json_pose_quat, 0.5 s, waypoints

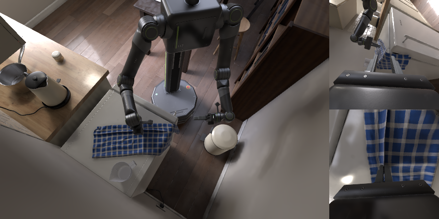R 485 -406 21, 1 12 -99, 99 -14 0, 2. L 508 -45 56, -26 -95 -16, -21 22 -95, 37. Camera 836 -354 1103, -38 11 -92, 25 97 1
{"right": {"position": [0.485, -0.406, 0.021], "rotation": [0.040, -0.754, -0.654, -0.043], "gripper": 0.002}, "left": {"position": [0.508, -0.045, 0.056], "rotation": [0.170, 0.001, -0.761, 0.626], "gripper": 0.037}}

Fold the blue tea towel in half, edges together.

{"right": {"rotation": [0.040, -0.755, -0.654, -0.043], "gripper": 0.026}}
